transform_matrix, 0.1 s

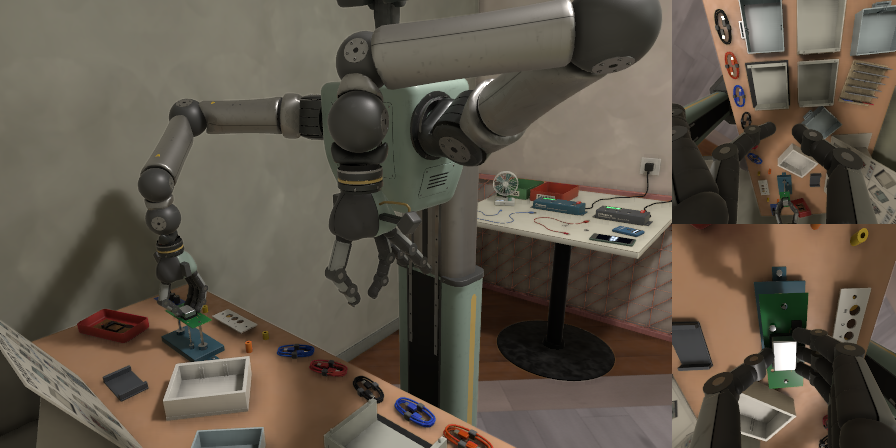R 476 -287 108, -7 -1 -100, -98 -19 7, 22, tips 0 -19 144, 23 19 147, 0 20 147, -23 19 146. L 414 323 345, 1 1 -100, 100 0 1, 18, tips 0 18 145, 23 -103 129, 0 -17 147, -23 -103 129. Base. Camera 814 805 645, -57 -76 -30, -79 61 -5
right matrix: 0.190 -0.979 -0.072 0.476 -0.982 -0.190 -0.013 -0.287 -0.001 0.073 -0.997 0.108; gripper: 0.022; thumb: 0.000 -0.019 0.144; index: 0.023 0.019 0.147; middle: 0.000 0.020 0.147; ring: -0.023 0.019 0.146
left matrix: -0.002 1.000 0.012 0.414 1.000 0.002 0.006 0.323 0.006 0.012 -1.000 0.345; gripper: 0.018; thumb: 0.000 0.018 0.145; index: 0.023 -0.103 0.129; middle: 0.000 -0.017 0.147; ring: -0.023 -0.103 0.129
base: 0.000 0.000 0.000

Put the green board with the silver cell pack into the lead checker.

right matrix: 0.190 -0.979 -0.072 0.476 -0.982 -0.189 -0.013 -0.287 -0.001 0.073 -0.997 0.091; gripper: 0.007; thumb: 0.000 -0.001 0.136; index: 0.023 0.008 0.143; middle: 0.000 0.008 0.143; ring: -0.023 0.009 0.143
left matrix: -0.002 1.000 0.012 0.415 1.000 0.002 0.006 0.323 0.006 0.012 -1.000 0.345; thumb: 0.000 0.019 0.144; index: 0.023 -0.102 0.128; middle: 0.000 -0.018 0.146; ring: -0.023 -0.102 0.128
